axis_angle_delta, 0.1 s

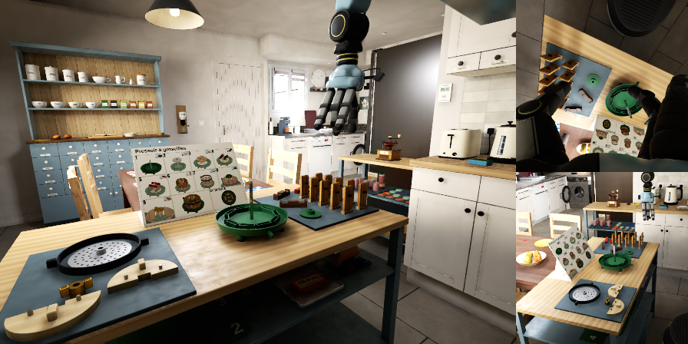R 502 -214 335, 0 0 -100, -26 97 0, 103, tips 0 -69 176, 30 119 162, 0 58 178, -30 119 162. Camera 8 475 360, 79 -58 -19, -59 -81 -2

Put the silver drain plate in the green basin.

position: 2.7 6.4 0.9; rotation: 0.05 -0.01 1.00 4.5; gripper: 8.5; thumb: 0.0 0.9 0.0; index: 0.0 0.5 -0.5; middle: 0.0 -1.1 0.0; ring: 0.0 0.5 -0.5
